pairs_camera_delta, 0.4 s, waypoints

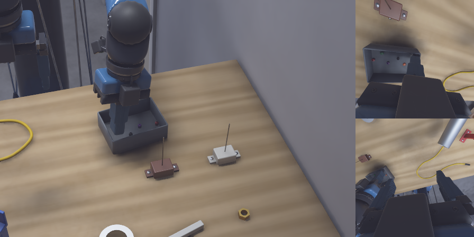R -268 -60 962, -5 69 72, -98 11 -17, 94. L -117 14 1152, -16 81 57, -89 14 -44, 0. Camera 905, 5 -69 -72

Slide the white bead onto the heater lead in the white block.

R: position x=+0 y=+0 z=+0 | L: position x=-4 y=+26 z=+26 rotation rx=-2.0 ry=-1.1 rz=+0.9 grip=+1
